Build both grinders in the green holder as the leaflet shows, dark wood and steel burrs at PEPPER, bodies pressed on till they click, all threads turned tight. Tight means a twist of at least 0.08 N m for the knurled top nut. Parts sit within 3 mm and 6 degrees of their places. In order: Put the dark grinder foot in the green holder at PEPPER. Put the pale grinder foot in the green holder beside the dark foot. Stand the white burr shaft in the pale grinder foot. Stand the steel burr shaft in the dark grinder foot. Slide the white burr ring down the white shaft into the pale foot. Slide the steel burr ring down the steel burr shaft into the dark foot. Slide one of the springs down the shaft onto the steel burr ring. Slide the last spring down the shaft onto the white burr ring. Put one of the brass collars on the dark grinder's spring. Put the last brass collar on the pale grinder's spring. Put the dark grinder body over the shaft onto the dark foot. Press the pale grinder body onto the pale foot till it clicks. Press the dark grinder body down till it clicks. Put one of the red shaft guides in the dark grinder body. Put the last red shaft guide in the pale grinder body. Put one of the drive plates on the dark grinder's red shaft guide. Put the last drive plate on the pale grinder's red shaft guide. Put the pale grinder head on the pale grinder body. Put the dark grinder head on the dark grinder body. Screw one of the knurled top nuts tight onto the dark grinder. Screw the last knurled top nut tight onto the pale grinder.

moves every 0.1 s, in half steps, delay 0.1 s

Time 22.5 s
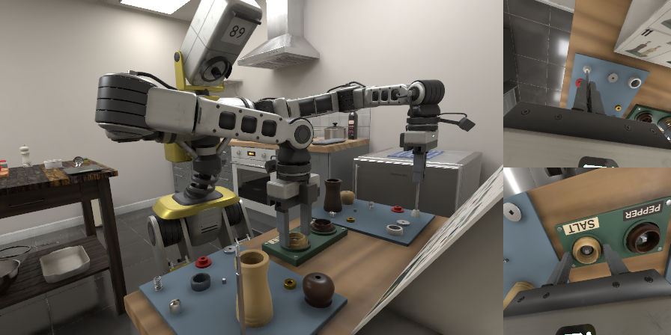C511 R518563378500600501575500566058e451492354 L603545414500600500428500431004e583488483

R486444468e474466493 L478452491
R477446443 L460464482
R470448423 L435478470500502500500e497484483
R466450414499498501500 L414492464e495480476
R465454411 L404498460e495484468
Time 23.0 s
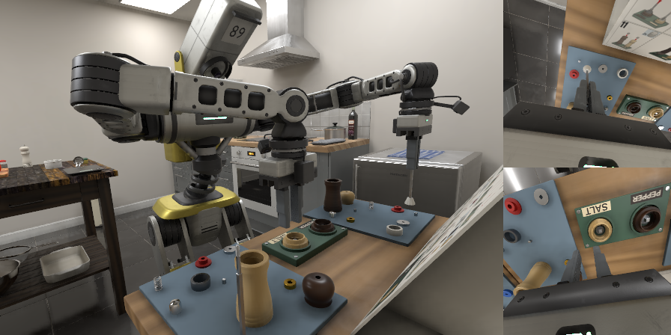C511 R513549364500600500575500566024e441485350 L592536409500600500427500431004e582483479

R465454411500500500500 L402498458
R464454409 L401498457499502501500
R464454409 L401498457
R464454409 L402498458
R464458409 L402498458501502501500
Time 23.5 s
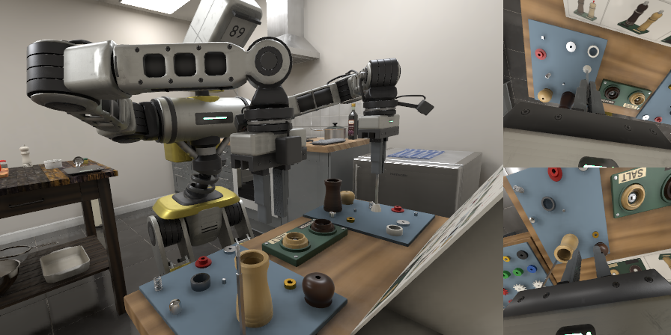C511 R503536339500600501574500567024e430482348 L565535397500600500427500432004e579480466

R464470407 L402498458e475482436
R465484408 L402496458e469480436
R470496426 L402496458
R480502451 L402498458
R491502475 L405498458499502501500
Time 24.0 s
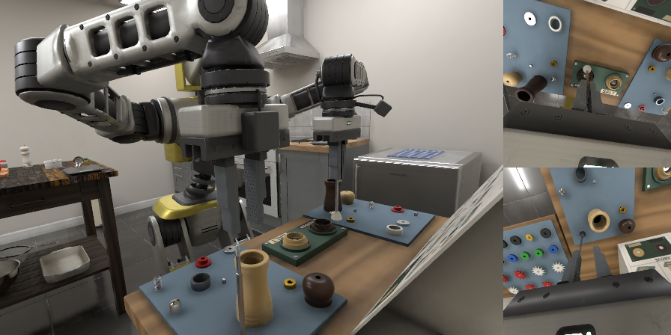C511 R494530317500600501574499567024e429483348 L537535386500600501426501433004e570476448

L409498462
L428498472
L451498479
L475498488
hold
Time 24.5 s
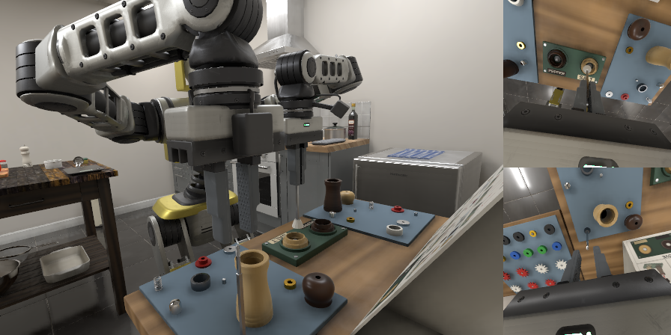C511 R493531315500600500574500567024e429483348 L518534378500600500426500433004e561475436

R500500500500498500500
hold
hold
R499516501 L503510500
R500532503 L504520501
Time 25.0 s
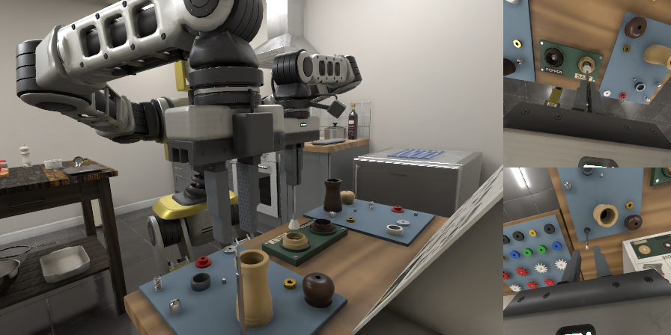C511 R493531315500600500574500568024e429483348 L518534378500600500426500433004e561476436

R501544501 L504528501
R500548500 L501528501
R500546500 L500524500
R500538500 L500518500
R500528500 L500514500
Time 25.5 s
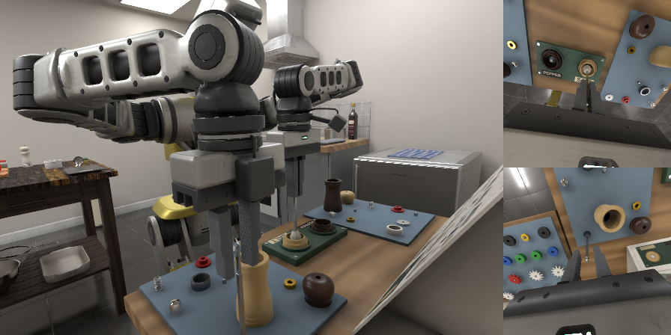C511 R493542315500600500574500567024e428488347 L519541378500600500426500433004e562478436

R500518500 L500512500
R500508500 L500508500501502499500
hold
hold
R500500500500500500476 L501500501500500500520
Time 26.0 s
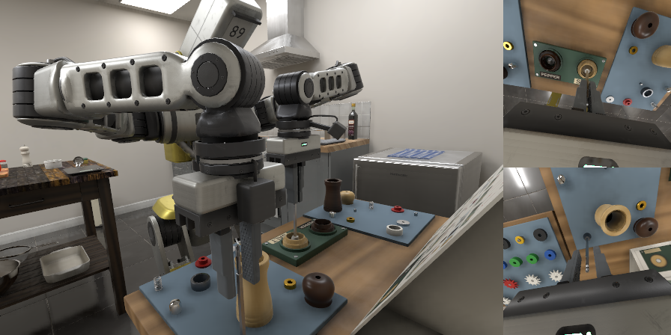C511 R493546315500600500574500567024e428490347 L518543378500600500425500434004e562480435

hold
hold
hold
hold
hold
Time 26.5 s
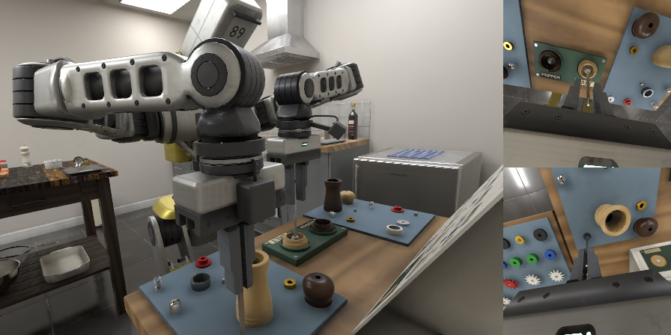C511 R493546315500600500574500567004e428490347 L519543378500600500425500434024e562480435

hold
hold
R500476500e500482503 L500476500
R501450501 L500450500
R506422511 L504434501499500499500
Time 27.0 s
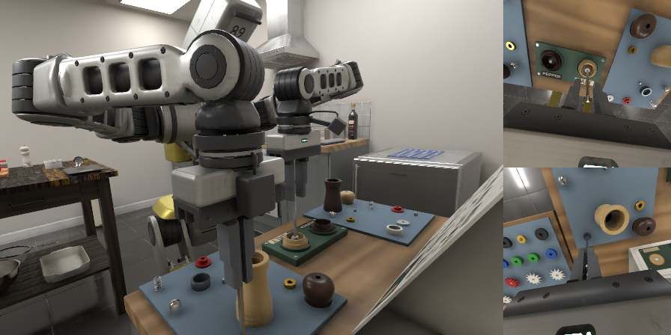C511 R493541315500600500574500567004e428487347 L518538378500600500425500434024e561477436

R512410522 L511432502497500497522
R518412533 L524448506497500497500
R523428546 L537472510496500496500
R533456561 L549494512494500495500
R543480575 L559508516491500492500
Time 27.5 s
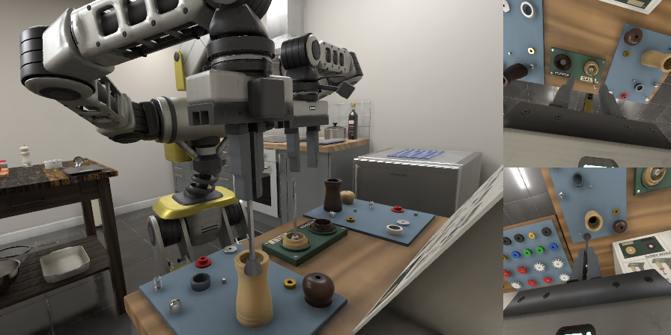C511 R499521326500600500574500567004e432477350 L526527380503600496425500434046e565472442

R549498586500502500500 L574526520490500490500e536506550
R550506590 L586542522488500489500
R549514592e534490513 L590552523487500488500
R547520590 L590556523487500488500
R549522589 L589554525488500489500
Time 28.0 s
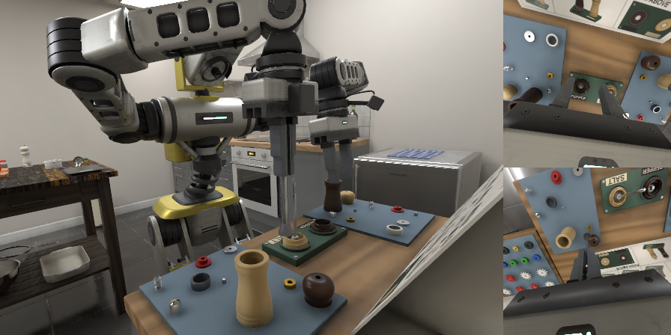C511 R511522348500600500574501567004e438475352 L547537385512598486425500434046e573476454

R549524589 L589554525488500489500
R550524590 L590554523487498488500
R549522589 L590552523487498488500e519528559
R549522589 L587552524487500488500e515526557
R547522590 L583550522488500489500e512528552
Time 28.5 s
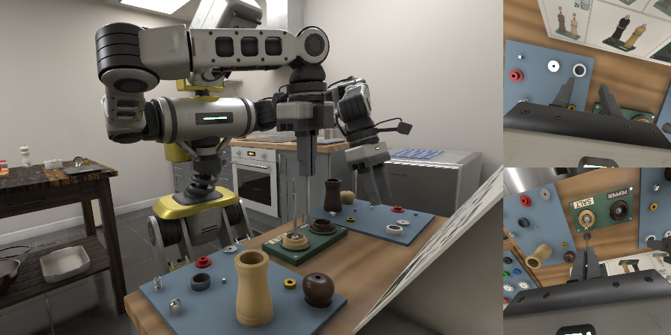C511 R525529375500600500574500567004e455476359 L574553392524593473425500434046e582486474

R547522587 L564540519491500492500
R544522582 L544526514493500493500
R535518565 L521512506
R524510544
R511504521
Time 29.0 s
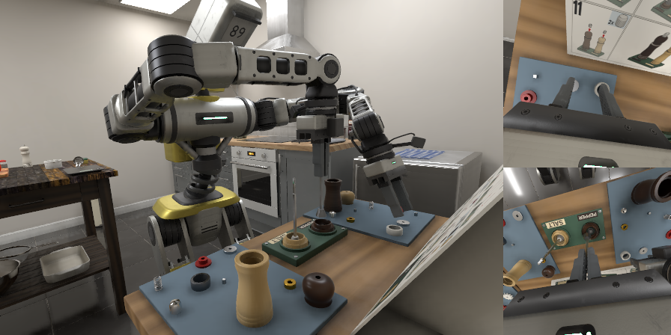C511 R536534394500600500574500567004e469478369 L584559395528591468425500434046e583490481

hold
R500500500
hold
R500502500
R500510500
R501520499
R501526499
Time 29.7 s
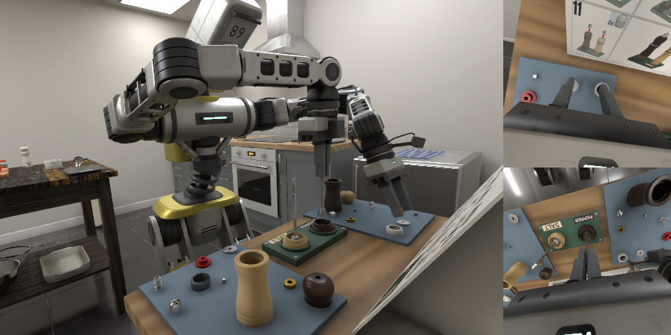C511 R537536395500600500574500567004e469479369 L584559395528591468425500434046e583490481

R500526500
R500522500
R500516500
R500514500
R500514500
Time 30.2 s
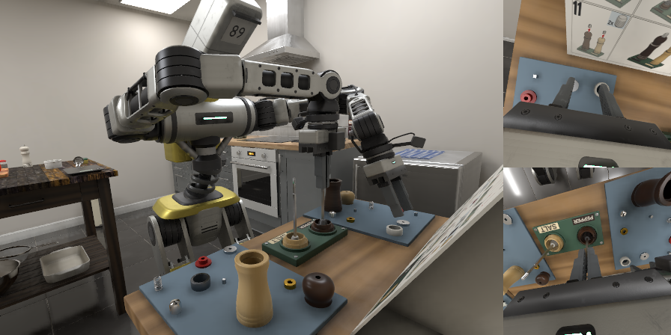C511 R537542395500600500574500567004e470482369 L584559395528591468425500434046e583490481

R500508500
R500502500500500500520
hold
hold
hold
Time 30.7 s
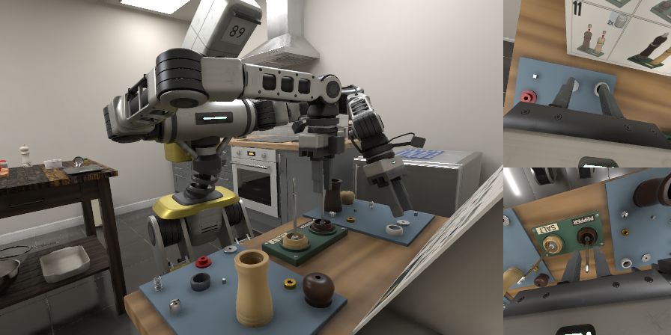C511 R537543395500600500574500567024e470483369 L584559395528591468425500434046e583490481

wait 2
R500478500e497484503
R499454499e495470506
R497436497 L499496499
R493432493501500501522 L497494494
R475446483504500504500 L493494490
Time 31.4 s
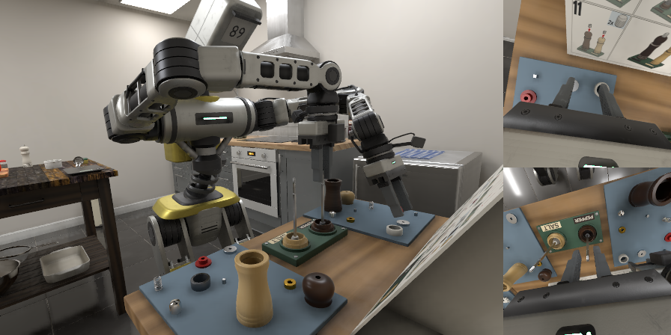C511 R536533394500600500574500567024e468476370 L584559395528591468425500434046e583490480

R455470469507502507500 L490496490
R436486454509500508500 L484500488
R422494446510500510500 L481504485
R417496442512500511500 L482504484
R419496444513500512500 L484504485
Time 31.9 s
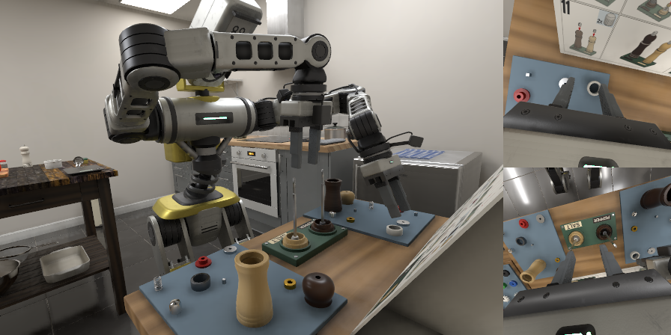C511 R520526383493599508575500566046e453476358 L580558391528591468425500434046e583490476

R432498453510500510500e444506470 L488504489
R446504464509500508500e454504479 L490502490
R461512472505500507500
R465526476505500507500
R456542471507500507500
